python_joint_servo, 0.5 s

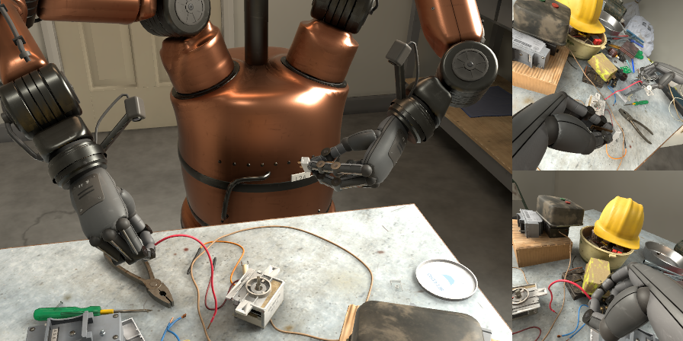R joints 55 56 61 88 -54 28 20, 605 -234 124, 2 51 -86, 100 2 3, 0, tips 15 32 90, 16 43 91, 6 37 56, -8 35 50. L joints -22 49 -31 92 74 61 -25, 524 -15 172, -43 -84 -33, -84 23 49, 0, tips 12 -34 104, 20 -43 106, 5 -43 105, -8 -36 48. Torso joints 13. Camera 1094 -199 519, -85 15 -51, 18 98 0
right.servo_j([0.955, 0.986, 1.072, 1.534, -0.948, 0.494, 0.353])
right.gripper.move(0.000)
right.move_thumb(0.015, 0.032, 0.090)
right.move_index(0.016, 0.043, 0.091)
right.move_middle(0.006, 0.037, 0.056)
right.move_ring(-0.008, 0.035, 0.050)
left.servo_j([-0.383, 0.851, -0.549, 1.610, 1.294, 1.060, -0.438])
left.gripper.move(0.000)
left.move_thumb(0.012, -0.034, 0.104)
left.move_index(0.020, -0.043, 0.106)
left.move_middle(0.005, -0.043, 0.105)
left.move_ring(-0.008, -0.036, 0.048)
torso.move(0.013)

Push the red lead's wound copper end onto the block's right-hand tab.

right.servo_j([1.094, 1.150, 1.306, 1.531, -0.775, 0.540, 0.294])
right.move_thumb(0.016, 0.035, 0.089)
right.move_index(0.016, 0.041, 0.090)
left.servo_j([-0.313, 0.883, -0.489, 1.597, 1.375, 1.144, -0.354])
left.move_thumb(0.012, -0.041, 0.102)
left.move_index(0.019, -0.040, 0.105)
left.move_middle(0.005, -0.040, 0.103)
